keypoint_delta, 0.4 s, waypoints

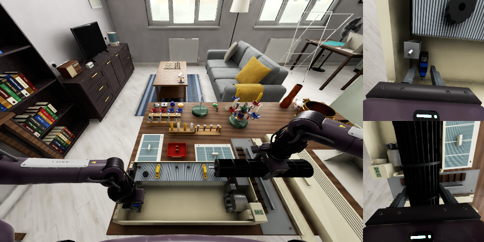R 362 545 240, 0 100 0, 0 0 100, 79. L -216 682 136, 0 100 0, 100 0 0, 36. Base. Head 0 45. Camera 754, 0 71 70, 100 0 0

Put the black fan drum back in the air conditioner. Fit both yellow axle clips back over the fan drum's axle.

R379497465500500505499499494 L472404526503501510496501491 B500500500
